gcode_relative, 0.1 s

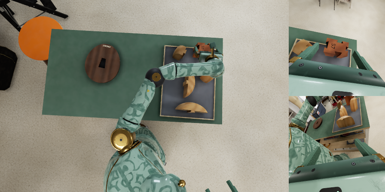R 325 -178 287, 13 84 -52, 89 -33 -31, 110. L 704 399 159, 43 55 -71, 79 -61 0, 110. Base. Camera 207 276 1171, 6 9 -99, 84 -54 1

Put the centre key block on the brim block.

T2 G91 G1 X1.6 Y1.5 Z-3.6
